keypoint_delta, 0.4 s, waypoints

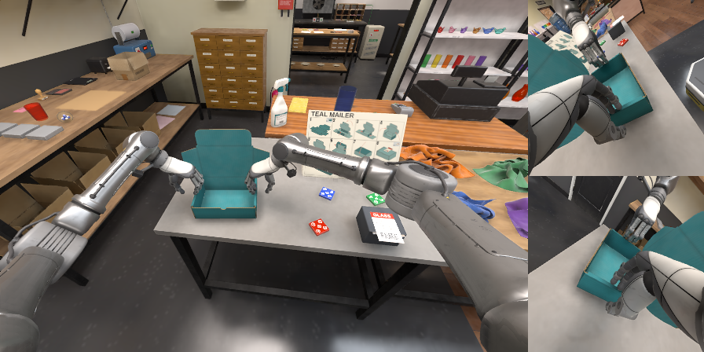R -13 576 548, -1 100 1, -100 -2 9, 34, tips 14 25 134, 25 77 136, 6 73 133, -11 78 131. L -286 574 543, 1 100 0, -99 1 -11, 34, tips 14 -24 134, 25 -74 134, 7 -75 135, -11 -77 131. Base. Head 3 42. Camera 665, 0 68 74, 100 0 0

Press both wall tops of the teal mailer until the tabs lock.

R501463501509499496500501497t500500500i500499499m500505503r500500500 L502524500493499499502500500t500501500i499494503m500496501r500500500 B500500500
